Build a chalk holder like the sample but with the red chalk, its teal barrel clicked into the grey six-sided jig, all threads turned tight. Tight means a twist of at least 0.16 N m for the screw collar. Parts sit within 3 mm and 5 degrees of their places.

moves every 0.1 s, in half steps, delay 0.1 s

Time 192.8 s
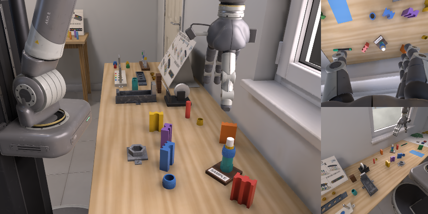C524 R544561419500600500506500600152t500408676i530590678m500590678r470590678e447486438

hold
Ri500503499r500503499
Ri500513494r500513494
Ri500520490r500520490
Ri500528483r500528483
Ri500522485r500522485
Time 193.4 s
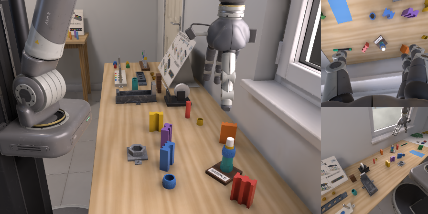C524 R544561419500600500506500600152t500408676i530606671m500590678r470606671e447486438

Ri500512491r500512491
Ri500506495r500506495
Ri500503497r500503497
hold
Ri500502498r500502498 B499500504
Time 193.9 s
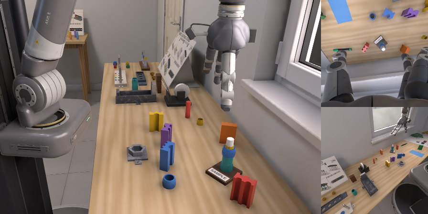C524 R544561419500600500506500600152t500407676i530622659m500590678r470622659e447486438

Ri500504496r500504496 B496500515
B493500530
R499498504 B490500544
B487499555
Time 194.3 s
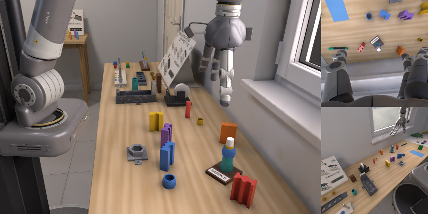C524 R544561429500600500500500600152t500407676i530622660m500590678r470622660e446486440

Ri500503497r500503497 B484499563
R499500502 B483499568
B483499570
B483499569
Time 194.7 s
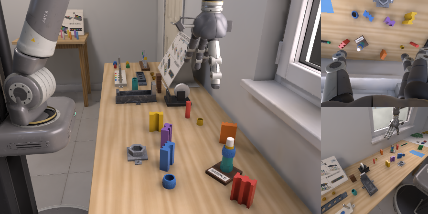C524 R538561459500600500480500598152t500407676i530621660m500590678r470621660e440486450

Ri500503497r500503497 B484499565
B486499558
B489499547
R501500498i500503497r500503497 B492500534
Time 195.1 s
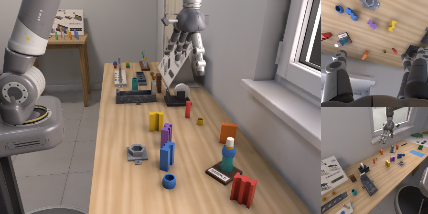C524 R526561486500600500462500592152t500407676i530620661m500590678r470620661e432486458

B495500520
R501500496i500503497r500503497
Ri500503497r500503497
Ri500503497r500503497
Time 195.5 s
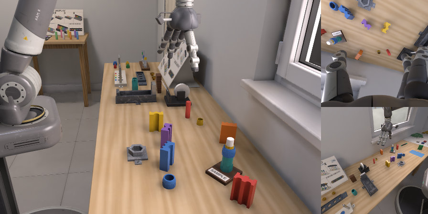C524 R522561492500600500457500590152t500407676i530618663m500590678r470618663e429486461

R500500500i500503497r500503497
hold
hold
R491506519500502500500t500506500i500509492m500494500r500509492
R482514541501504498500t500512500i500509492m500488500r500509492
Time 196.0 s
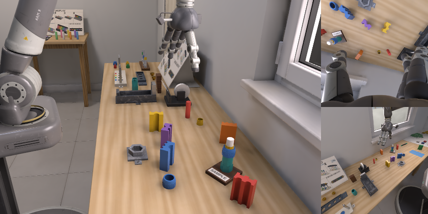C524 R522562492500600500457500590152t500408676i530616665m500590678r470616665e429486461

R472524566501506498500t500511500m500489500
R463530585500508497500t500510499m500490499
R458536598501510496500t500508499m500490499
R452538606502510497500t500507500m500489500
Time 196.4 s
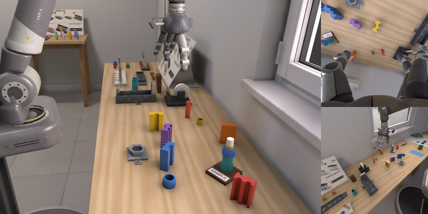C524 R516568508502600500462501593131t500421676i530620661m500575678r470620661e427486464

R452538606502510497500t500506500m500488500
R454540607502510497500t500507500m500488500
R453538609502510497500t500507500m500488500
R452540606502510497500t500508500m500488500
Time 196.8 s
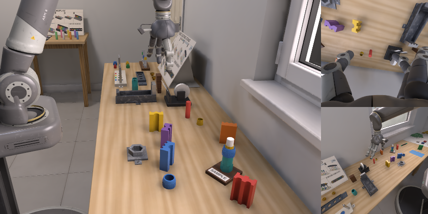C524 R505576532504600501470500596109t500429676i530620661m500561678r470620661e426487470

R454540605504510495500t500508499m500488500
R454538607504510495500t500509500m500488500
R454538607501510496500t500509500m500488500
R455540606501508496500t500510500m500488500
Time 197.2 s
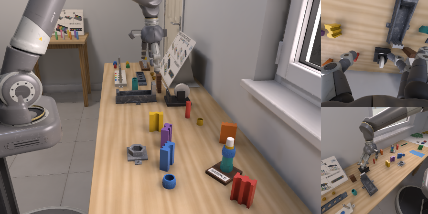C524 R494585556507600501479500598086t500438676i530620661m500546678r470620661e428490480

R454540607504508495500t500510500m500489500
R454538607504510495500t500510500m500495500
R454538607502510497500t500511500m500496500
R455538606502510497500t500511500
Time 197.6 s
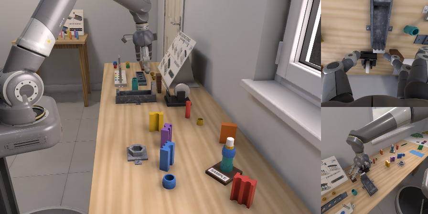C524 R484594580510599501486501599064t500448676i530620661m500536678r470620661e430497495

R455538606501510496500t500512500
R455540606502510494500t500503499i500504496m500495499r500504496
R457542600502506497500t500513497i500502499m500478494r500502499
R462540586503504500500t500505500i500504496m500501500r500504496
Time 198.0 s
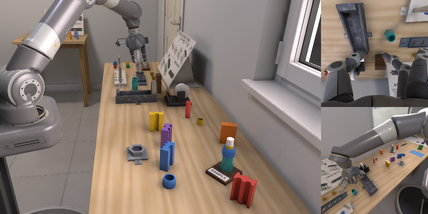C524 R473603604513599500494501600050t500458676i530620661m500532678r470620661e430510513

R475536561t500512498i500502498m500489497r500502498
R486532539t500500501i500503497m500512503r500504497
R496524519501498498500i500502498
R498516506
